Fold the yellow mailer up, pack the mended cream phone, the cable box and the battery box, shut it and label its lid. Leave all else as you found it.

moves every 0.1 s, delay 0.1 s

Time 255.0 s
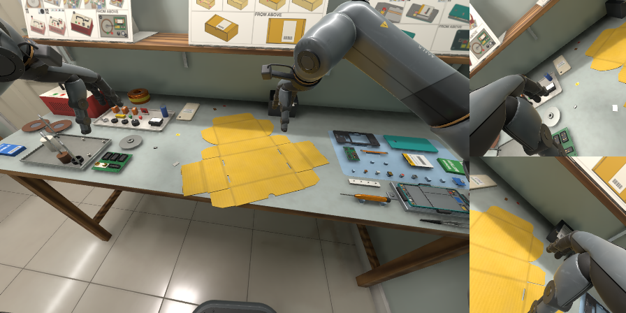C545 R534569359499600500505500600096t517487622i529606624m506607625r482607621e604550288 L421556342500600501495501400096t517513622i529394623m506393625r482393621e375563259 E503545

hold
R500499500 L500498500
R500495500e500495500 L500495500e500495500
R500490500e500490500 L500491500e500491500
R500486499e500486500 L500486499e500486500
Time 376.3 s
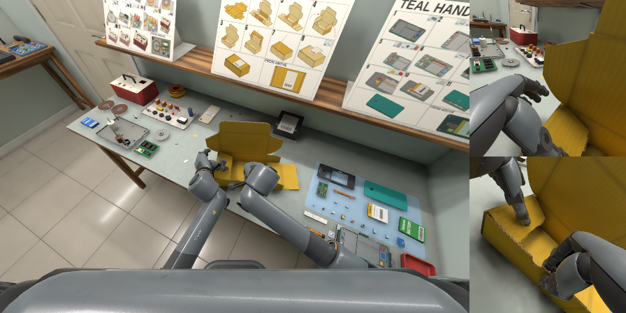C555 R514656329499600495495505600000t517538623i524552624m506550622r487548619e578620244 L480654353546572552573503432096t517509622i529394623m506393625r482393621e447624227 E500554

hold
hold
Lt498499500
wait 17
Rt505532484i498481490m500494497r500498499 L500502502t498495503i500503501m500501500r500501500e496501501
Rt502516494i499491496m500497499r500499500 L501502501t499485503i499511502m500506500r501507500e492501502
Rt500499500i500501500m500501500r500501500 L502502500t500482502i498516502m500511500r501512500e491501502
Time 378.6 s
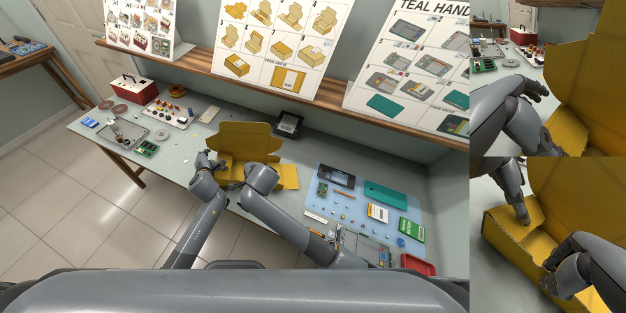C555 R514656329499600495495505600000t517538623i524552624m506550622r487548619e578620244 L480653353546572552573503432096t517509623i529396624m506394625r482394621e446624228 E500554

Rt500499500 L503502500t500487500i499513500m500511499r501512500e491500502
Rt500498500i500501500m500502500r500502500 L502502501t499491500i499510500m500511500r501512500e491500503
R501503499t500498500i500501500m500502500r500502500 L502501499t499489500i499510500m500512500r501512500e491500503
R500488499t500497500i500503500m500504500r500504500 L502501498t499485500i499512500m500512500r501512500e491500503
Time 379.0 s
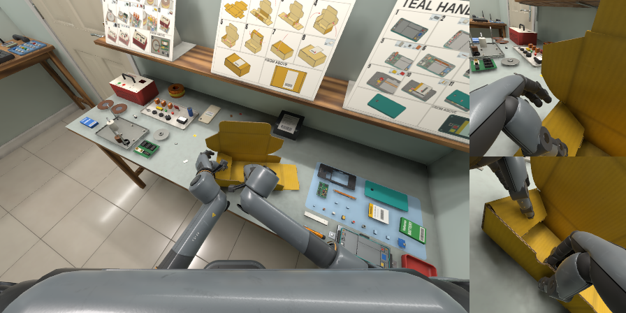C555 R514659328500600493495507600002t517536623i524555624m506553622r487550620e578620242 L481653352546572552573503432070t518497624i527413625m506408624r483409621e443624227 E500554

R501474500t500491500i501511499m500512501r499511500 L502501498i499510500m500512500r501512500e491499503
R506470504502497501500t500488501i502516500m500516502r499515501 L502501498t499490500i500504500m500512500r501510500e492499503
R513474508505493501500i501513501r499513501 L502501498t499496500i500504500m500501500r500505500e493500503
R521481511507490501500m500507501r499511501 L502502497498498501500t500480497i499513498m500501499e497500504
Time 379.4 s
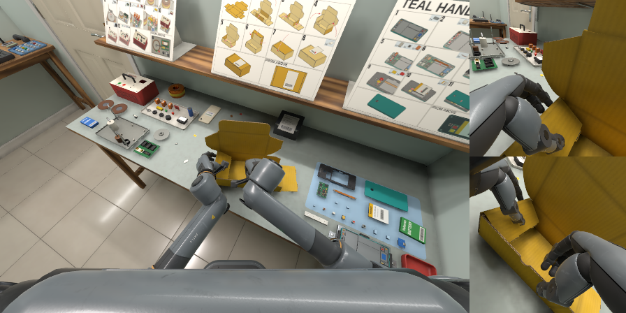C555 R516649329499600495492504600024t517526623i525568624m506566624r486562620e580620243 L482654351546572552573503432048t519486624i527420625m506423625r485423621e439624229 E500554

R526488512509488502500i500501500 L502502496495495501500t501466491i498522495m500504498e501500507
R528492513510487502500m500501500 L502502496491491501500t502464488i498524494m500508498e504501511
R529493513509486502500 L501503496489489501500t501471489i498522494m500512498r500501500e506501516
R530493511507485502500r500501500 L501503496488488501500t499488496i499517496m500509499r501507500e506501518
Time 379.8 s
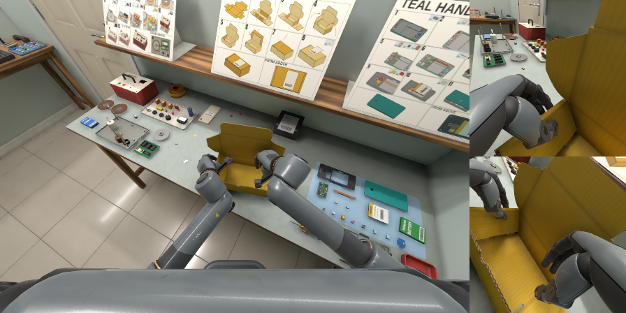C555 R527643335497600509473490596031t516523624i526571625m506570624r485570621e592614241 L482654349540577549580497440017t520462619i526431623m506427623r485424621e439624232 E500554

R531494507504485502500 L500504495487488501500t498499501i499513498m500505500r501512500e507500520
R532496505501484501500 L500506496486490502500t497506503i499508500m500499502e507500522
R532496503500484501500 L501507497485492502500t497508503i500505500m500496502e507499526
R533496503499484501500 L502507498484492502500t496508502i500503500e507497528
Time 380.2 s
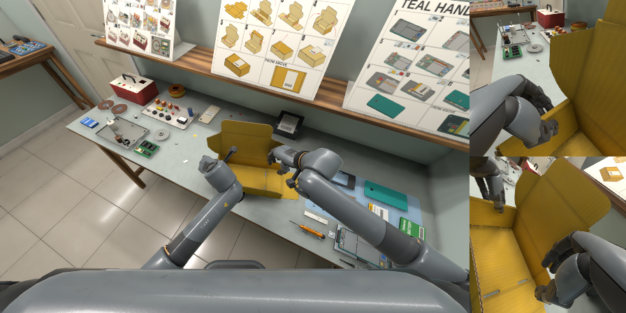C555 R541641337492599513451485586031t516523624i526571625m506570624r485571621e608602238 L482654348531586540589489456015t520466621i525434624m506433623r486435621e442624241 E500554

R531497503499485501500 L502505499485493502500t497506501i500501500m500497501e507496527
R520498503500491501500 L501503499490496502500t498504500i500499500e505497518
R507499501500497500500 L501502500t499503500m500498500
Lt499502500
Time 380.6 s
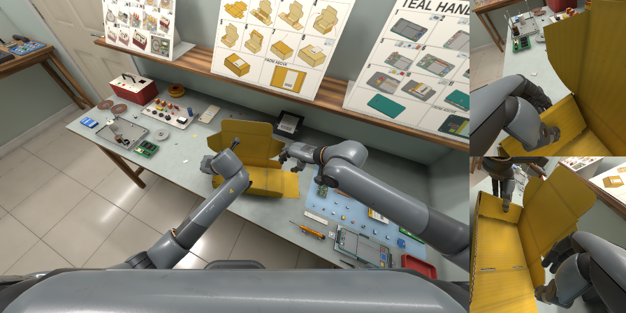C555 R551639338489599512437484576031t516523624i526571625m506570624r485571621e619585239 L482656346525593528593485466026t518474623i525433624m506429625r486436621e444623250 E500554

Lt499502500
Lt499500500
L501503500498500501500t500495499i500502500m500501500
R500500500 L501505499496500502500t501488498i500504499m500502499e499498509
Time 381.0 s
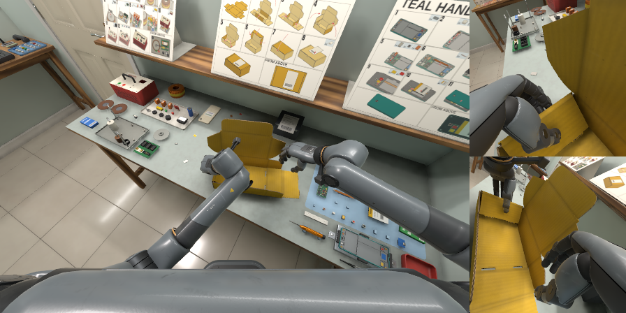C555 R551639338489599512437484576031t516523624i526571625m506570624r485571621e620585240 L482656346525593527593485466029t517476623i525433624m506428624r486436621e445623251 E500554

L501506499495500503500t501485496i500506498m500504499e497497513
L501507500494500503500t501489497e498497513
L501507500494500503500t500495499i499507499r500501500e501497511
L502507500495500503500t500500501i500506500m500500501
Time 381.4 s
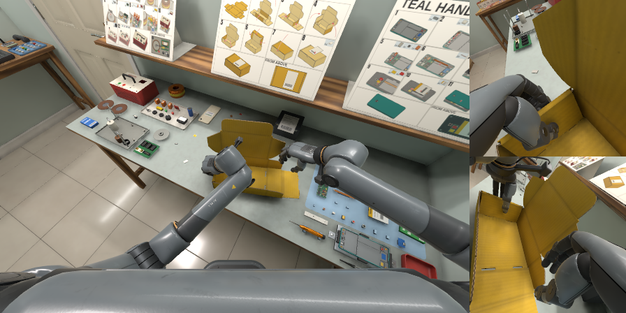C555 R551639338490599512437484576031t516523624i526571625m506570624r485571621e620585240 L483658346521596520594486467018t519467621i525434624m506432623r486436621e445622255 E500554

L503508499495500503500t499502502i500504500
L503508499494501503500t499503501i500503500m500499501r500501500
L502507500494501503500t499502500i500501499m500499500
L501507500495500503500t499502500i500501500
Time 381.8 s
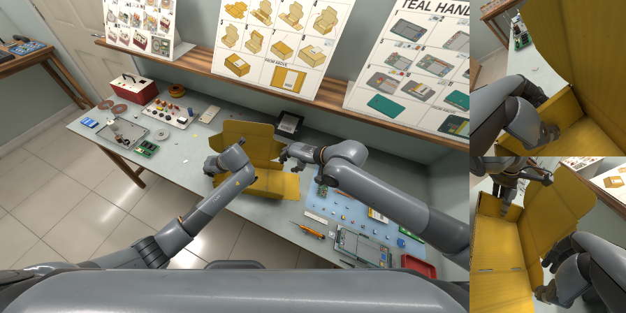C555 R551639338489599512437484576031t516523624i526571625m506570624r485571621e620585240 L483661345516598512594488468023t518472623i525435625m506431624r486437621e447621258 E500554

L501505500497500502500m500499500
L501502500t500501500i500501500
L500501500499500500500m500499500
Lt500501500
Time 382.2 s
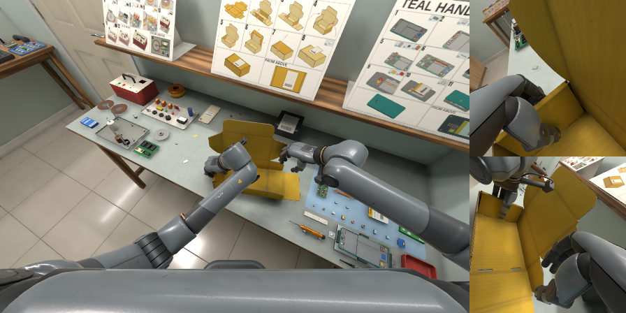C555 R551639338489599512437484576031t516523624i526571625m506570624r485571621e620585240 L483662345514599508594489469027t518475623i525434625m506430624r486437621e448620260 E500554

Lt500498500
Lt501484497i500506499m500503500
Lt503471490i499513496m500507498
Lt504464485i498519493m500510497
